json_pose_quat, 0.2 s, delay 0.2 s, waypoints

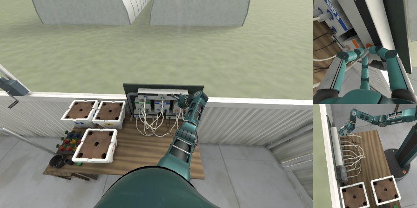R 678 -252 1111, 75 -7 -66, 25 -89 38, 16, tips 0 -12 154, 17 10 152, -15 9 153. Base. Camera 108 -8 1726, 67 -7 -74, -10 -100 0
{"arm": {"position": [0.678, -0.252, 1.111], "rotation": [0.125, 0.888, 0.198, 0.395], "gripper": 0.016, "thumb": [0.000, -0.012, 0.154], "index": [0.017, 0.010, 0.152], "middle": [-0.015, 0.009, 0.153]}, "base": [0.000, 0.000, 0.000]}

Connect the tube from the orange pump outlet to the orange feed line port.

{"arm": {"position": [0.681, -0.253, 1.111], "rotation": [0.126, 0.890, 0.196, 0.393], "gripper": 0.001, "thumb": [0.000, 0.002, 0.147], "middle": [0.002, -0.001, 0.143]}}
